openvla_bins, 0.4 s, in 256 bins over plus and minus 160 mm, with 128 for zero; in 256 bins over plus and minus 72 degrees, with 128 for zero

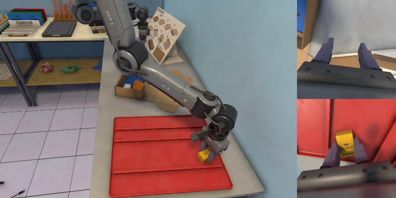R 233 217 722, -6 75 66, -45 -61 66, 34. L -43 -359 1232, -5 75 66, -7 -66 75, 60. Base. Camera 657, 5 -75 -66

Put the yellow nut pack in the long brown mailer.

128 97 104 128 128 128 87 128 128 128 128 128 128 164 128 128 128
